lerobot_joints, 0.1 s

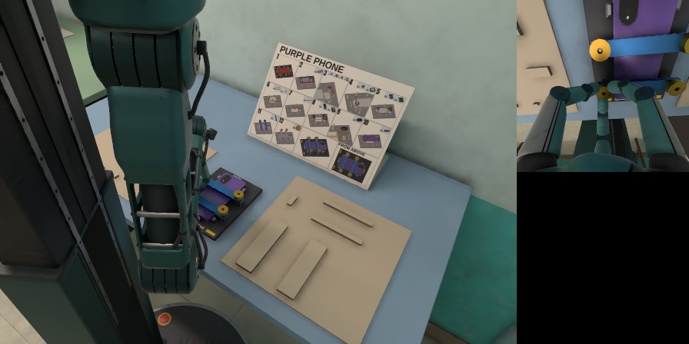R joints -93 -17 132 13 -77 161, 41 255 55, 0 1 -100, 41 -91 -1, 18, tips 0 -14 151, 15 9 152, -17 10 152. Torso joints 731. Base. Camera 212 -381 719, 0 73 -68, 100 5 6
{"j1.pos": -93.2, "j2.pos": -16.6, "j3.pos": 132.1, "j4.pos": 13.5, "j5.pos": -77.1, "j6.pos": 160.7, "grip.pos": 12, "thumb_x.pos": 0.0, "thumb_y.pos": -14.3, "thumb_z.pos": 151.1, "index_x.pos": 14.9, "index_y.pos": 8.6, "index_z.pos": 152.1, "middle_x.pos": -17.0, "middle_y.pos": 9.8, "middle_z.pos": 151.7, "t1.pos": 731.1, "forward.pos": 0.0, "left.pos": 0.0, "turn_left.pos": 0.0}

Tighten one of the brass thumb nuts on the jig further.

{"j1.pos": -94.9, "j2.pos": -16.9, "j3.pos": 132.4, "j4.pos": 9.8, "j5.pos": -76.6, "j6.pos": 166.6, "grip.pos": 2, "thumb_x.pos": 1.0, "thumb_y.pos": 8.2, "thumb_z.pos": 137.4, "index_x.pos": -16.0, "index_y.pos": -10.8, "index_z.pos": 126.4, "middle_x.pos": 16.1, "middle_y.pos": -6.2, "middle_z.pos": 129.7, "t1.pos": 731.1, "forward.pos": -0.2, "left.pos": 0.0, "turn_left.pos": 0.0}
